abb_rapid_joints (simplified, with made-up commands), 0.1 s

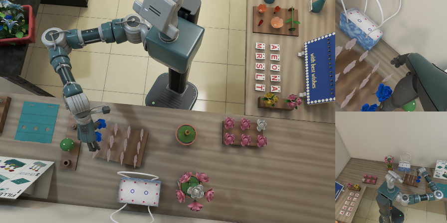R joints 93 52 -83 109 77 -67 32, 551 -100 236, -3 1 -100, 88 48 -2, 96, tips 15 -13 123, 24 106 124, 6 107 125, -10 40 66, -21 39 60. Torso joints 693. Base. Camera 495 241 1238, -19 -11 -97, -49 87 0
MoveAbsJ [92.5,51.7,-82.6,109.4,77.2,-66.9,32.3], v10, fine, tool0;
g_MoveTo 96.0;
Set_thumb [14.8,-12.6,122.8];
Set_index [23.9,105.7,124.0];
Set_middle [6.4,106.5,125.2];
Set_ring [-9.7,40.1,66.4];
Set_little [-20.9,38.7,59.8];
Set_torso [693.4];
Set_base [0.0,0.0,0.0];

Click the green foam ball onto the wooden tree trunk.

MoveAbsJ [90.4,54.7,-82.0,103.4,78.5,-64.3,24.2], v300, fine, tool0;
Set_thumb [15.6,-11.8,122.8];
Set_index [23.8,106.3,124.0];
Set_middle [6.3,106.2,124.9];
Set_ring [-9.8,40.3,66.0];
Set_little [-21.1,39.2,59.5];
Set_base [0.1,0.0,0.0];
